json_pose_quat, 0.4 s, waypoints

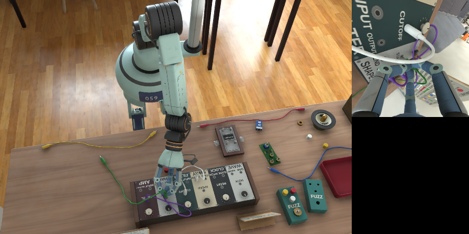R 576 -32 102, 72 -30 -63, 58 -25 78, 4, tips 0 -5 143, 11 5 146, -11 5 146. Base. Camera 1058 -99 1199, -58 12 -80, 18 98 1
{"arm": {"position": [0.576, -0.032, 0.102], "rotation": [0.356, 0.754, 0.496, 0.242], "gripper": 0.004, "thumb": [0.000, -0.005, 0.143], "index": [0.011, 0.005, 0.146], "middle": [-0.011, 0.005, 0.146]}, "base": [0.000, 0.000, 0.000]}

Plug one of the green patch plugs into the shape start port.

{"arm": {"position": [0.575, -0.032, 0.095], "rotation": [0.355, 0.755, 0.497, 0.241], "gripper": 0.000, "thumb": [0.000, -0.006, 0.144], "index": [0.003, 0.001, 0.141], "middle": [-0.002, 0.002, 0.142]}}
